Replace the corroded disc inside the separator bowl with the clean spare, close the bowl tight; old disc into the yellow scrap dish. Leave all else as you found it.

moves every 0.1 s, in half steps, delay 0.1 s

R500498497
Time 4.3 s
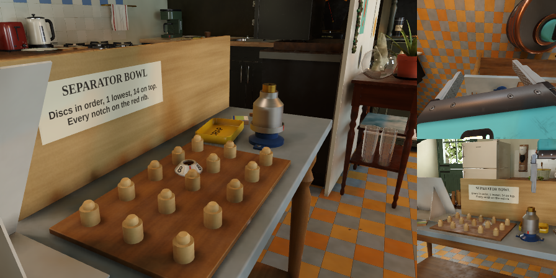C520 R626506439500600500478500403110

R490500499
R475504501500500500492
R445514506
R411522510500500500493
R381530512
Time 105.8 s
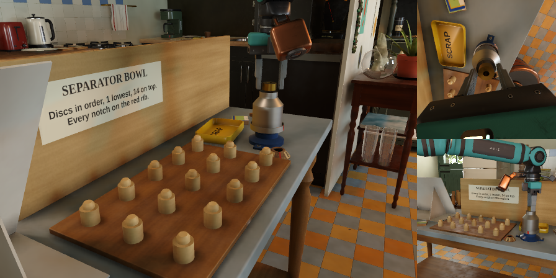C520 R535540450500600501600500501044

R501498499500500500460
R501498499500500500490
R501498499500506500490
R501498499500520500490
R501498499500542500500
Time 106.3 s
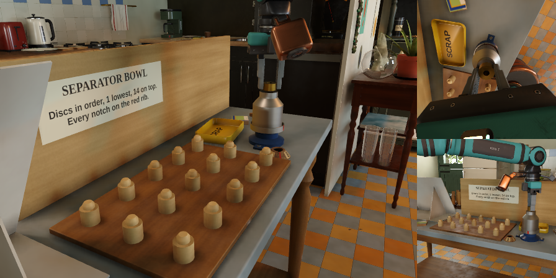C520 R535540449500600501600500500032

R501498499500576500500
R501498499500606500500
R501498499499626501500
R501498499499634501500
R501498499499636501500
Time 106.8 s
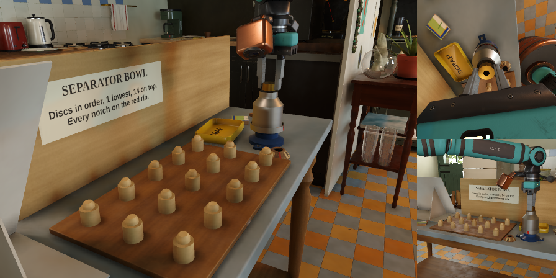C520 R535540449500600501580500440032

R501498499500636503500
R501498499501636501500
R501498499501638501500
R501498499501638501500
R503498497501638501500
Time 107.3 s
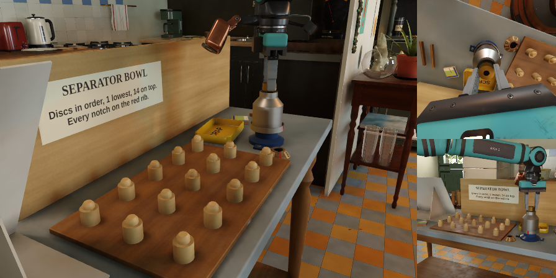C520 R535540450500600500492500400032

R503498497501638501500
R503498497501638501500
R503498497501638501500
R503498497501638501500
R503498497501638501500
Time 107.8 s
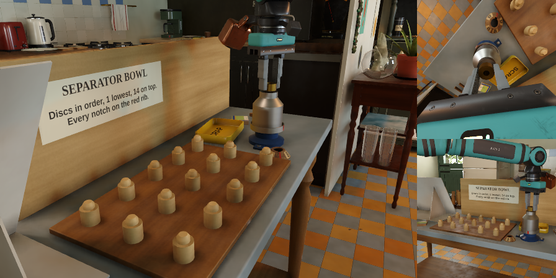C520 R535541450500600500407500463032

R503498497501638501500
R501498499501638501500
R501498499501638501500
R501498499501638501500
R501498499501638501500
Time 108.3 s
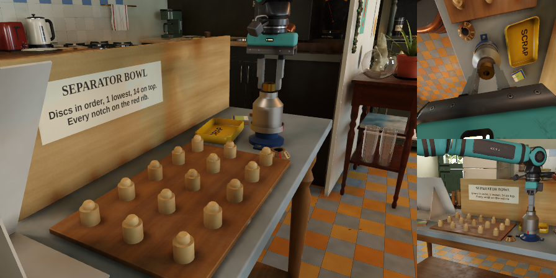C520 R535541450500600500413500550032

R501498499501638501500
R501498499501638501500
R501498499501638501500
R501498499501638501500
R501498499501638501500
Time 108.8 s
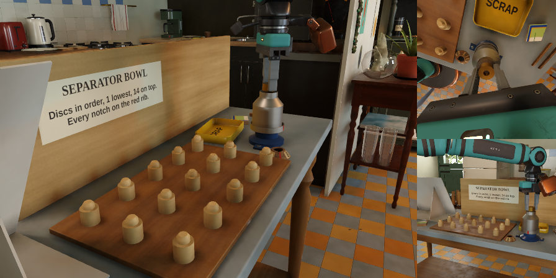C520 R535541450500600500496500600032

R501498499501638501500
R501498499501632501500
R501498499501610501500
R501498499501582501500
R501498499501546501500
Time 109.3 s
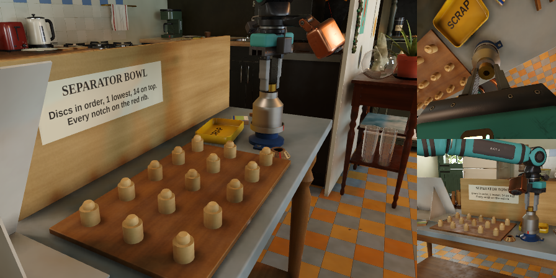C520 R535541449500600500578500563032

R501498499501522501500
hold
hold
hold
R501498499501500501512
hold
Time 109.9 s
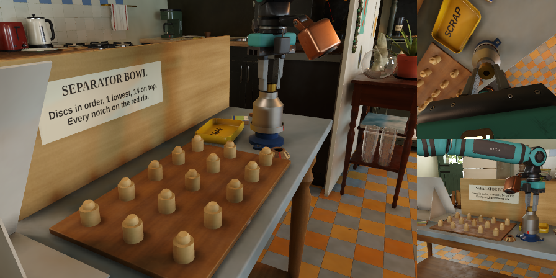C520 R535541449500600500586500551032

hold
R501496499500490500500
R501496499500474500500
R501496499500444500500
R500496497500410500500
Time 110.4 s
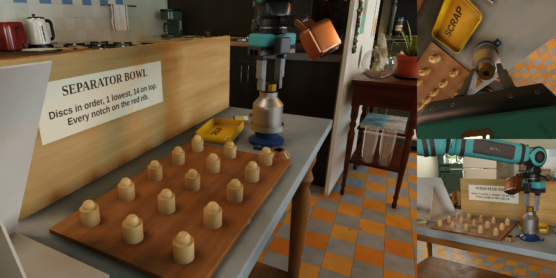C520 R535541450500600500583500556044

R501496496501382499500
R503498497501368499500
R503498497503364500500
R501498499501362501500
R500496497500362500500
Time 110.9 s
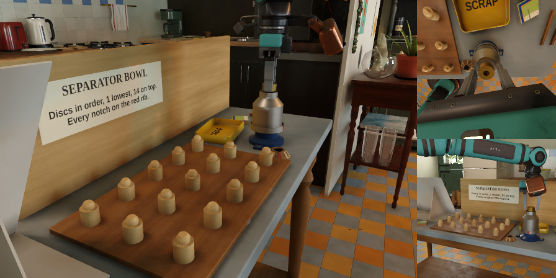C520 R535541450500600500508500600044

R501496499501360499500
R501498499501360499500
R503498497503362500500
R501498496501362501500
R501496496501362501500
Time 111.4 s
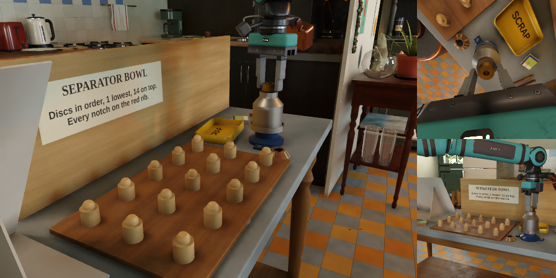C520 R535541450500600500426500567044

R501496499500360500500
R501496499500360500500
R501498499500362500500
R501498499501362501500
R503498497501362501500
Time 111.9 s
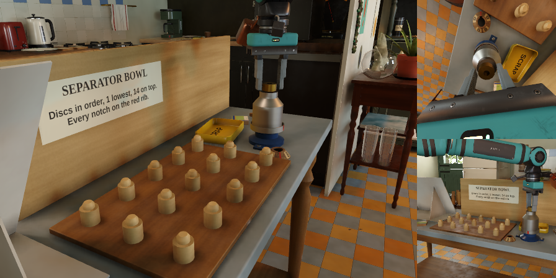C520 R535541450500600500407500463044

R503496497501362501500
R503496497500362500500
R501498499500360500500
R501498499500360500500
R501498499500360500500
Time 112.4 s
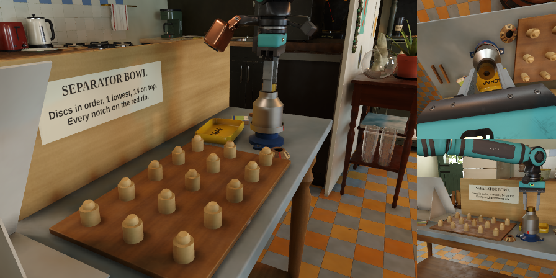C520 R535541450500600501483501402044

R500496497500362500500
R500496497500362500500
R501498499500362500500
R501498499501362499500
R501498499501364499500
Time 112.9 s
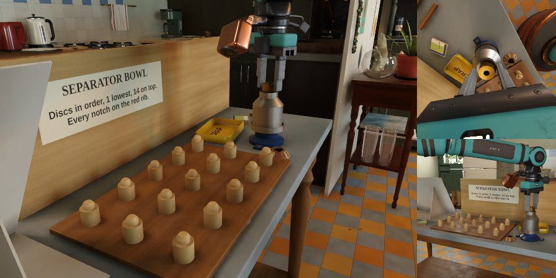C520 R535541450499600501574501433044

R501496496501380499500
R503496497499408499500
R503498497499440499500
R501498499
R501498499501488499460
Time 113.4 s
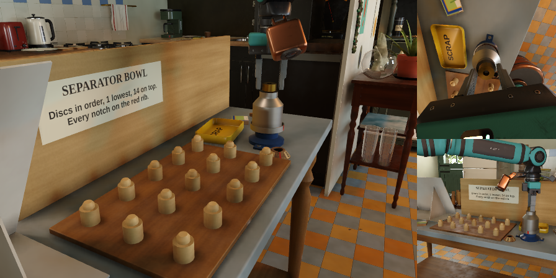C520 R535541450499600500600501499044

R500496497501498499460
R501496499500500500462
hold
R503496497500508500500
R503496497500524500500
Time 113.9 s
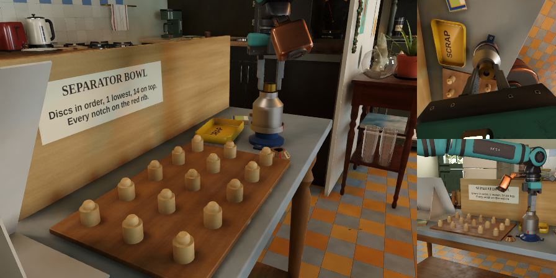C520 R535541450500600500600500501032

R503496497500552500500
R503496497500586500500
R501496499500612500500
R501496499500628500500
R501496499501636501500
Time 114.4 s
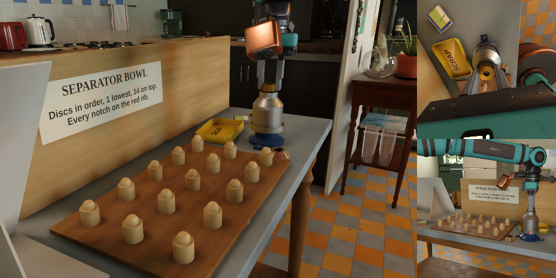C520 R535541450500600500587500452032

R501496499500638503500
R501496499500638503500
R501496499500638503500
R501496499501638501500
R501496499501638501500
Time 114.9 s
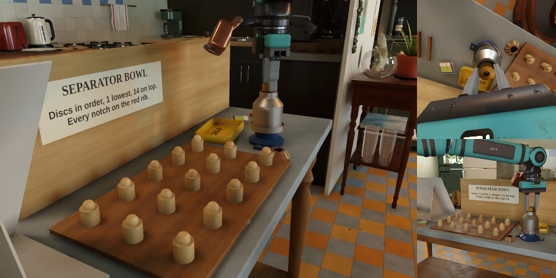C520 R535541450500600500506500400032

R501496499501638501500
R501496499501638501500
R501496499501638501500
R501496499501638501500
R501496499501638501500
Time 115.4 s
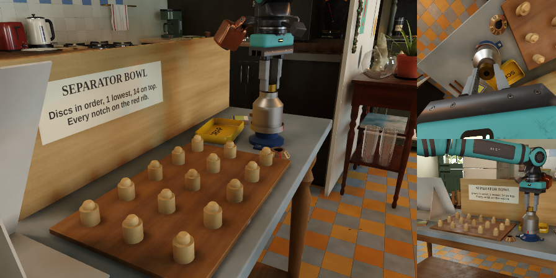C520 R535541449500600500419500442032

R501496499501638501500
R501496499501638501500
R501496499501638501500
R501496499501638501500
R501496499501636501500
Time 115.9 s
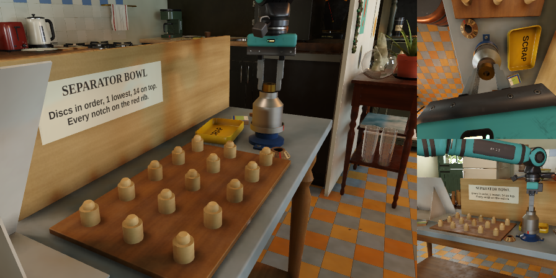C520 R535541449500600500412500547032

R501496499501636501500
R501496499501638501500
R501496499501638501500
R501496499501638501500
R501496499501638501500
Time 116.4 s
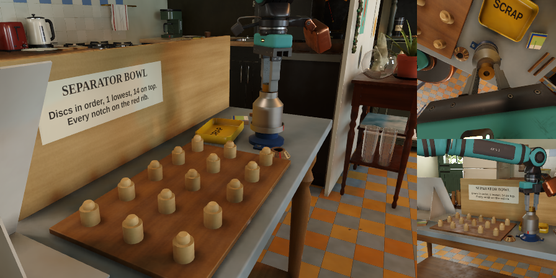C520 R535541450500600500492500600032

R501496499501638501500
R503496497500640500500
R503496497500628500500
R503496497500602500500
R503496497500570500500
